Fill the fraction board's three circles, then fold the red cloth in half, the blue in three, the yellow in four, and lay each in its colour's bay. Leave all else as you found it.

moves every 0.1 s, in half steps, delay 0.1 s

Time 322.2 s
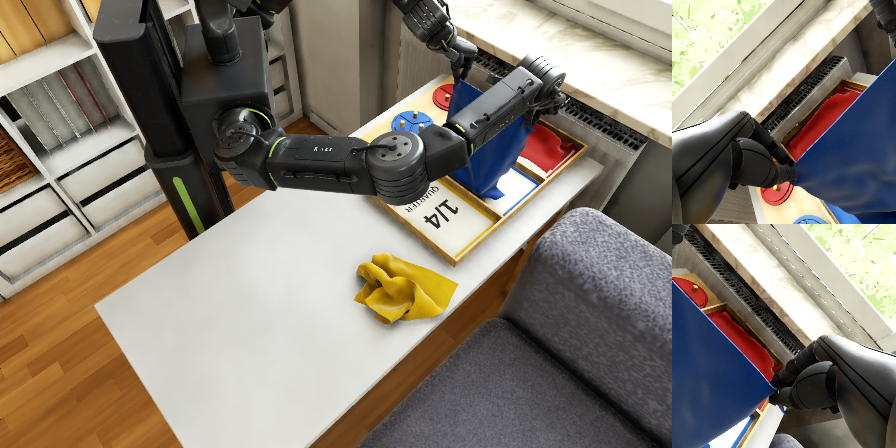C555 R596678437502600502565497576000t512534606i521540605m504540607r492536547l482535543e520645377 L565678473506600496415503448000t510466605i514458605m506462553r492464547l482465543e494614518

R514522515 L514524515500500502500
R514524515e512506526 L513524517
R511522516e510506524 L514524515
R512522514 L514522515e518526513
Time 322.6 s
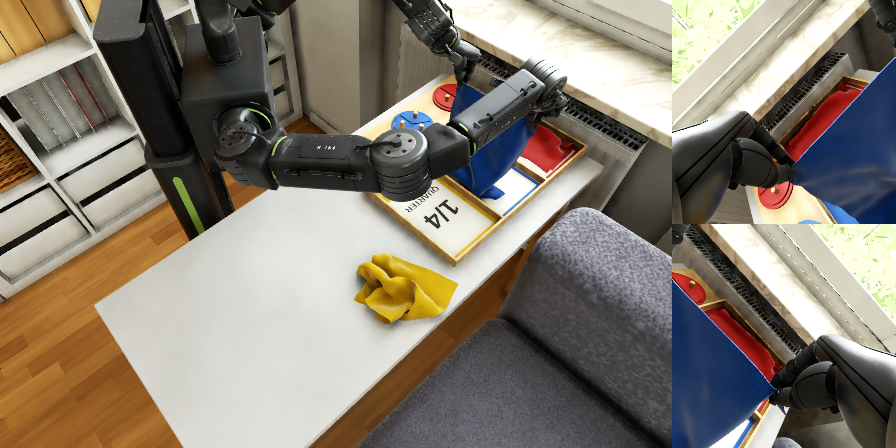C555 R598682439501600502565498576000t512534606i521540605m504540607r492536547l482535543e521647380 L567682475505600495415502448000t510466605i514458605m506462553r492464547l482465543e495617519

R511522516 L512522514498500500500e519530518
R514522515 L514522515e521534520
R514524515498500502500 L513524517e519534518
R514524515 L513524517
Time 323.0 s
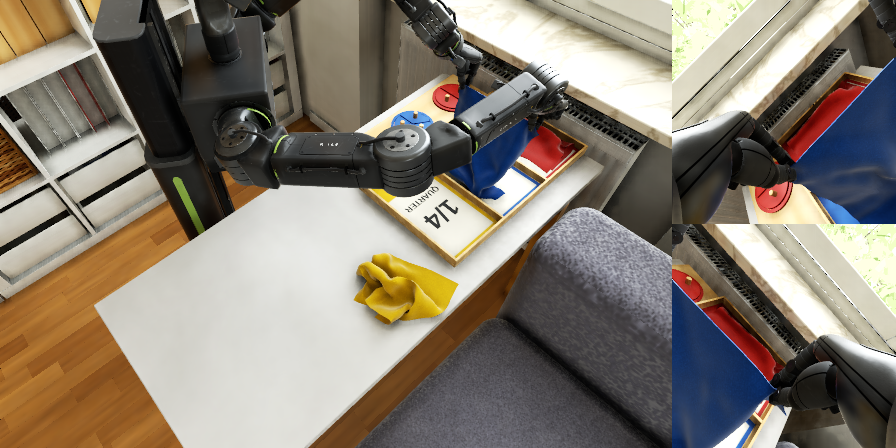C555 R600686441501600501565498576000t512534606i521540605m504540607r492536547l482535543e523648384 L569686477505600495415501448000t509466605i514458605m506462553r492464547l482465543e498620522

R512522514 L512524514
R511522516 L512522514
R512522514 L512522514500500502500
R514522515 L514522515
